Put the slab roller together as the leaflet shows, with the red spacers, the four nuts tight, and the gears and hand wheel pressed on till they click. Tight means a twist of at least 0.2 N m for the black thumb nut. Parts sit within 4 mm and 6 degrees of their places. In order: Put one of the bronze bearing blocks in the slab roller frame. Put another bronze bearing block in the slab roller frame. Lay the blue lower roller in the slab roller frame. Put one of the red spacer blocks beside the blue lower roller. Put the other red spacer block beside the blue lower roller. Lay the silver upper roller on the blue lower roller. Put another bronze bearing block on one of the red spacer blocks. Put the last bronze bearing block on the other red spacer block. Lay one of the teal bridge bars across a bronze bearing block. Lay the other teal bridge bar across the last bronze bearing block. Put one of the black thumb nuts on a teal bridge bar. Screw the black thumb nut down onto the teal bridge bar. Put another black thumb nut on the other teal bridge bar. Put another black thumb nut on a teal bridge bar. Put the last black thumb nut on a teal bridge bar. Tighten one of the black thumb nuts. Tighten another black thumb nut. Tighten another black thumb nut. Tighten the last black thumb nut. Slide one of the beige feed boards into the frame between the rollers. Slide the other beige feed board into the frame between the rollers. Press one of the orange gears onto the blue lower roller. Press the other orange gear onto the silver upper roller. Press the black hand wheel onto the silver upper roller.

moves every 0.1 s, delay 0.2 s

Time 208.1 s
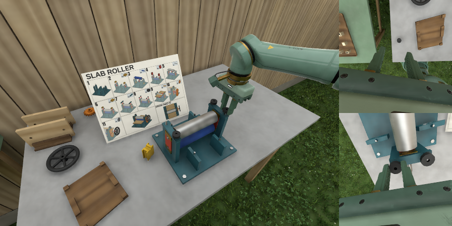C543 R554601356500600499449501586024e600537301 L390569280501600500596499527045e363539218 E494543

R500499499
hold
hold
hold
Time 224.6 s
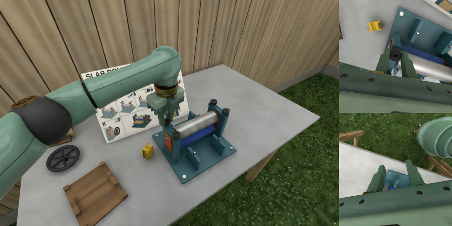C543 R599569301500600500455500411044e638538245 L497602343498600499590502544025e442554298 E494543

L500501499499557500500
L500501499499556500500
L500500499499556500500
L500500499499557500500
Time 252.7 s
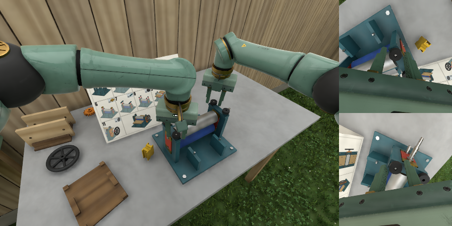C543 R545603370500600501593500463037e582542308 L505602329500600501401500515038e442529298 E494543

hold
R500500500
hold
R500500499500506500463 L500499499500511500462
R500499499500517500500 L500499499500532500500
R500499499500525500500 L500500499500547501500
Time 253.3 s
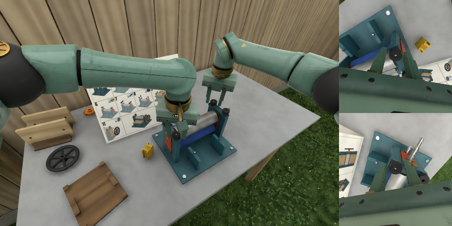C543 R545603370500600500593500463037e582542308 L505602329500600501401500515038e442529298 E494543

R499499500500528500500 L500500499500552501500
R499499500500528500500 L501500499500553501500
R499499500500528500500 L501500499501554501500
R499499500500529500500 L501500498501554501500
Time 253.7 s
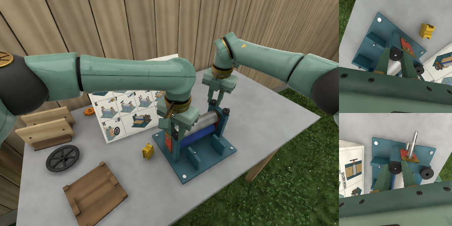C543 R545603370501600500574500433025e582543308 L505602329500600501432499573025e440536299 E494543

R499499500500529500500 L501500498501553501500
R499499500500528500500 L501500498501553501500
R499499500500528501500 L501500498501553501500
R499499500500528501500 L501500498500554500500
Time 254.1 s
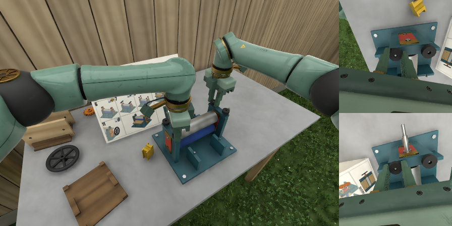C543 R545603370501600500545499411025e582544308 L505602329500600501492499600025e440541299 E494543

R499499500501528501500 L501500497500554500500
R499499500501528500500 L500500497500553501500
R499499500501529501500 L500500497500553501500
R499499501501529501500 L500500497500554501500
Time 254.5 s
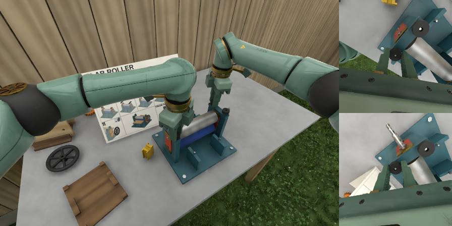C543 R545603370501600500506500400025e582545308 L505602329500600501564499577025e439547299 E494543

R499499501500529501500 L500500497500554501500
R499499501501529500500 L500500497500553501500
R499499501501529500500e499507499 L499500497500553501500
R499499501501525501500 L499500497500546501500
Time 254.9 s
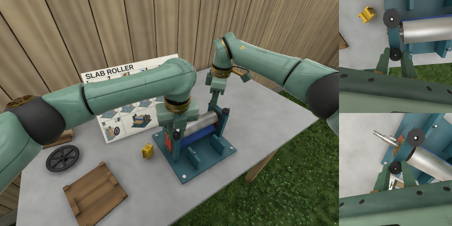C543 R545603370501600500466500406025e581546308 L505602329500600502599500511025e440553298 E494543

R499499499500499500500 L499499499500498500500
hold
hold
hold
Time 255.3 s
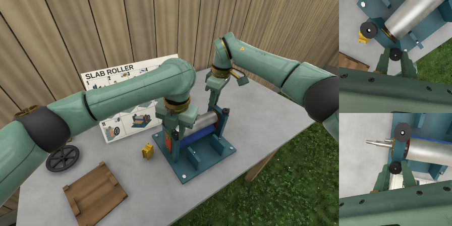C543 R545603370501600499447500415025e581548308 L505602329501600502596500473025e440556298 E494543

hold
L499499499500519500500
L499499499501539501500
L499499499501548501500
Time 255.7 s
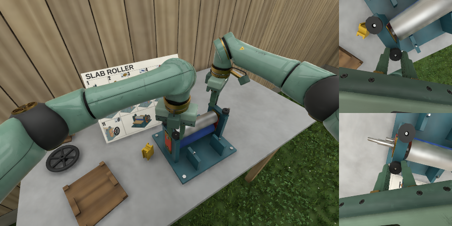C543 R545603370501600499448500414025e581548308 L505602329501600502594500466025e440557298 E494543

L499499499501549502500
L499499499501550502500
L498500500502548502500
L499499499500500500500
